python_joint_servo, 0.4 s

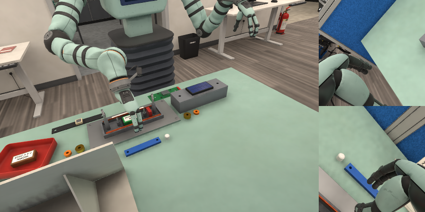R joints 41 39 -43 80 50 -70 62, 575 -229 910, -1 0 -100, 100 0 -1, 39, tips 13 13 104, 17 65 105, 3 65 105. L joints 17 17 18 128 74 -139 54, 414 329 1054, 0 0 -100, -100 0 0, 81, tips 13 10 103, 18 -89 104, 3 -90 105. Torso joints 358. Base. Camera 1010 -301 1293, -75 27 -60, 40 91 -9
right.servo_j([0.720, 0.683, -0.748, 1.401, 0.881, -1.229, 1.075])
right.gripper.move(0.039)
right.move_thumb(0.013, 0.013, 0.104)
right.move_index(0.017, 0.065, 0.105)
right.move_middle(0.003, 0.065, 0.105)
left.servo_j([0.298, 0.298, 0.318, 2.228, 1.296, -2.435, 0.935])
left.gripper.move(0.081)
left.move_thumb(0.013, 0.010, 0.103)
left.move_index(0.018, -0.089, 0.104)
left.move_middle(0.003, -0.090, 0.105)
torso.move(0.358)
base.move(0.000, 0.000, 0.000)

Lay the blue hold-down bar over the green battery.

right.servo_j([0.837, 0.573, -0.766, 1.076, 0.881, -1.060, 0.898])
right.move_thumb(0.012, 0.014, 0.104)
left.servo_j([0.296, 0.298, 0.319, 2.231, 1.300, -2.437, 0.937])
